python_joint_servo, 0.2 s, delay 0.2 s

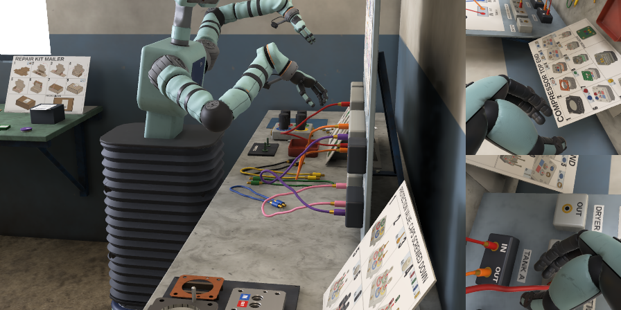R joints 56 58 -23 124 75 -105 28, 547 -229 269, 49 -44 -75, 68 73 2, 28, tips 13 19 104, 18 59 105, 3 60 105. L joints 72 119 -52 99 157 -63 -68, 474 460 387, 58 21 -79, -34 94 0, 27, tips 13 -19 104, 18 -59 105, 3 -59 105. Torso joints 213. Base. Camera 656 -2154 659, -18 94 -28, 98 19 -2
right.servo_j([0.986, 1.011, -0.399, 2.158, 1.317, -1.837, 0.495])
right.gripper.move(0.028)
right.move_thumb(0.013, 0.019, 0.104)
right.move_index(0.018, 0.059, 0.105)
right.move_middle(0.003, 0.060, 0.105)
left.servo_j([1.257, 2.085, -0.911, 1.720, 2.734, -1.103, -1.183])
left.gripper.move(0.027)
left.move_thumb(0.013, -0.019, 0.104)
left.move_index(0.018, -0.059, 0.105)
left.move_middle(0.003, -0.059, 0.105)
torso.move(0.213)
base.move(0.000, 0.000, 0.000)

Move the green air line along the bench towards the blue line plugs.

right.servo_j([1.144, 0.877, -0.749, 2.205, 1.448, -2.540, 1.478])
right.move_thumb(0.013, 0.019, 0.105)
left.servo_j([1.256, 2.085, -0.914, 1.722, 2.734, -1.099, -1.187])
torso.move(0.214)
